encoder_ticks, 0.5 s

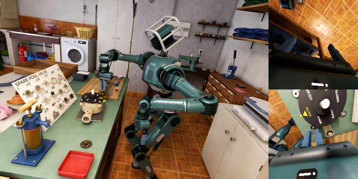R joints 95 7 -85 81 -86 96 12, 455 38 985, 0 0 -100, 89 -46 0, 16. L joints 101 100 -115 129 -101 80 -149, 281 403 853, 0 0 -100, 0 100 0, 110. Torso joints 357. Base. Camera 579 1093 1437, -29 -88 -38, -96 27 12
3126,2125,1080,2975,1070,3140,2186,16,3196,3183,738,3520,903,2959,353,110,357,0,0,2048

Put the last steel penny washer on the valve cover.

3109,2124,1067,2977,1054,3122,2187,13,3196,3183,738,3520,902,2959,353,110,357,0,0,2048
